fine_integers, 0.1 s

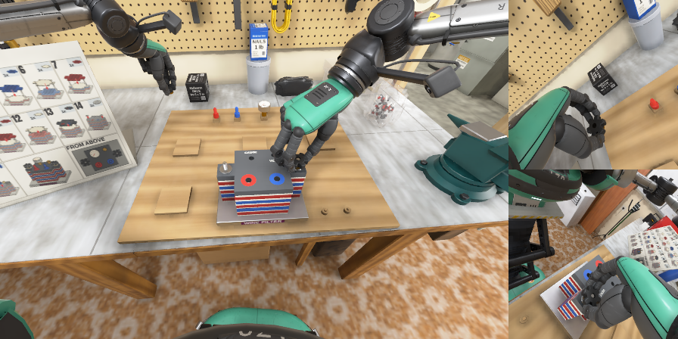R 371 -63 136, -4 8 -100, -46 88 9, 27, tips 13 26 124, 25 67 125, 7 69 125, -10 42 56, -22 42 51. L 625 270 149, 9 1 -100, -99 -11 -9, 26, tips 15 -27 124, 24 -69 125, 6 -69 125, -11 -43 56, -22 -42 51. Base. Head 3 44. Camera 115 4 394, 66 4 -75, 5 -100 0
37071,-6277,13606,7420,-30281,-1413,2710,1302,2592,12379,2460,6684,12501,661,6919,12522,-1040,4241,5609,-2194,4184,5088,62535,26970,14864,-22977,20470,-956,2645,1479,-2741,12371,2415,-6891,12519,588,-6881,12504,-1052,-4284,5582,-2199,-4152,5105,0,0,0,540,7663

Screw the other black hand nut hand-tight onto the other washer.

37213,-6229,13565,7358,-30324,-1399,1467,1251,2529,12382,2462,6633,12400,660,6972,12574,-1062,4264,5595,-2123,4101,5153,62567,27008,14846,-22979,20473,-957,1112,1789,-5340,11471,2219,-5608,12216,585,-5666,12090,-1074,-4311,5541,-2124,-4062,5191,-2,-27,-3,535,7638
